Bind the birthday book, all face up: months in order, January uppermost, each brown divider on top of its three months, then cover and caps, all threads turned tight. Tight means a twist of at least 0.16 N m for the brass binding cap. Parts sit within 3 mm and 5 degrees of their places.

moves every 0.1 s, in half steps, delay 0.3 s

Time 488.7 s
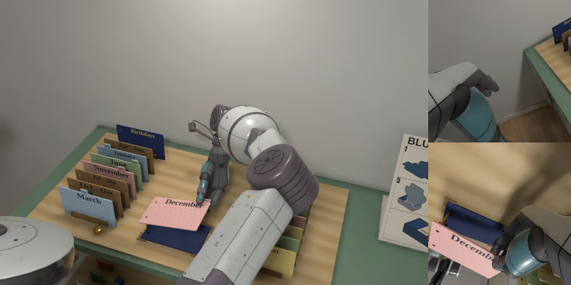C537 R494724475466504406521598497000t521549653i534567655m509568654e537657423 L325688499500600499478500402119t521513652i530370654m506370654e261708411

hold
R500514500e507518501
R500530500e515536500
R502540499
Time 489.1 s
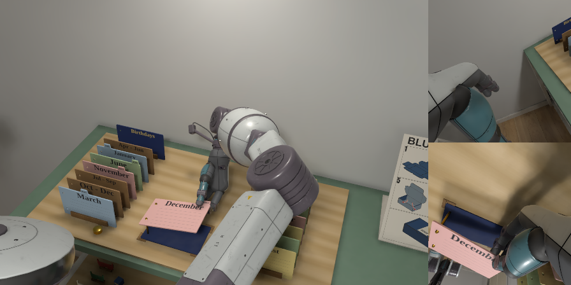C537 R494725475466504406521598497000t521549653i534567655m509568654e537658423 L325688499500600499478499402119t521513652i530370654m506370654e261708411

R501534502t501510497i499494498m499495498
R500516500t500504499i500498499m500498499
R499500498t500499500i500501500m500500499
R499490498m500501500
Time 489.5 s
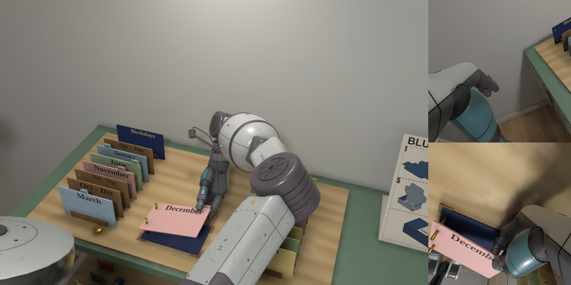C537 R494730475466504406521598497000t521549653i534567655m509568654e539663424 L325688499500600499478499402119t521513652i530370654m506370654e261708411

R500490500502500499500i500501500m500501500
R499496498514500496500t500500499i500501500m500501500
R500504496526500495500t500497500i500503500m500503500
R499506492536500493500t500493500i500507500m500507500
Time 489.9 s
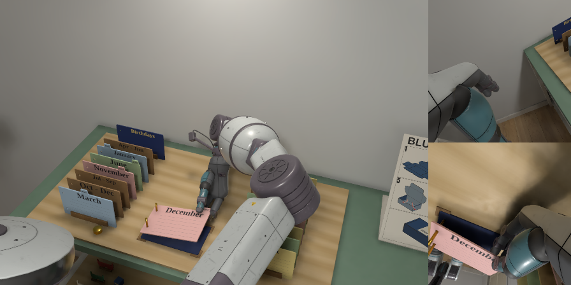C537 R494731475466504406521598497001t521547654i534568655m509569654e539664424 L325688499500600499478499402119t521513652i530370654m506370654e261708411

R498506490538500492500i500506500m500507500e547480453
R499506492540498491500t500496500m500504500e548484450
R499508494540498491500e545484449
R500506500540498491500e546498451
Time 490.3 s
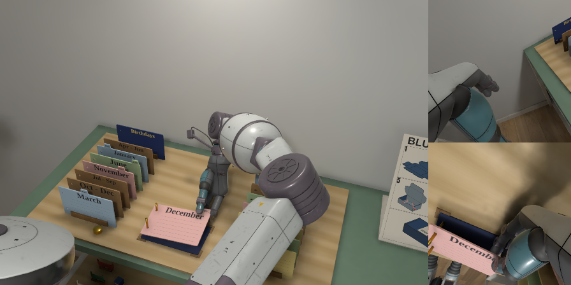C537 R494733474466520408524596512007t521544653i534571655m509573654e544659418 L325688499500600499478499402119t521513652i530370654m506370654e261708411

R504502509539498494500
R510492528539496494500
R509474544539496494500
R493440538537496490500e514486476
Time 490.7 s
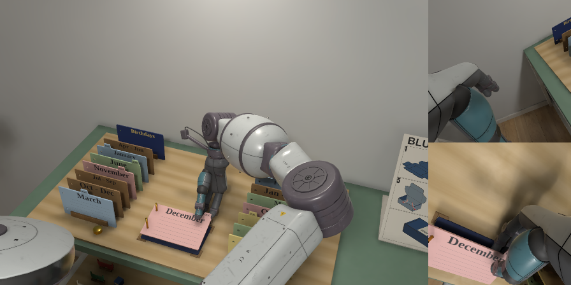C537 R493735473470548417530587539015t521541653i534575655m509577654e554657408 L325688499500600499478499402119t521513652i530370654m506370654e261708411

R476406524538496487500m500499500e514480472
R465392515538496487500m500498500e510476474
R458396514538496487500e506486484
R440416518536496488500e495492502
